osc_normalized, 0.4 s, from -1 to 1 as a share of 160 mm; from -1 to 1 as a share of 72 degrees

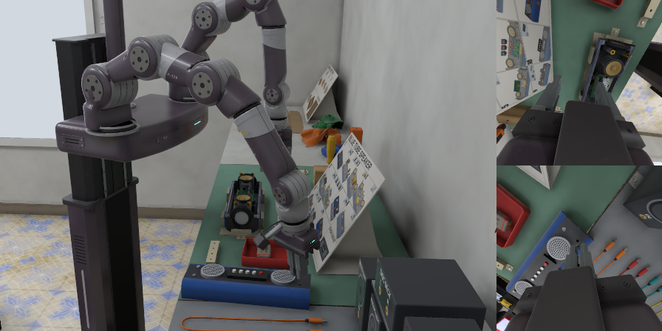R 552 -191 91, 5 22 -97, 92 -39 -4, 8. L 349 185 188, 0 0 -100, -94 -35 0, 66. Base. Camera 844 -1172 697, -37 87 -33, 92 40 1

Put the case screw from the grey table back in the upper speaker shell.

[0.007, 0.024, -0.061, 0.034, -0.032, 0.224, 0.86, 0.000, 0.000, 0.000, 0.000, 0.000, 0.000, -0.40, 0.000, 0.000, 0.000]
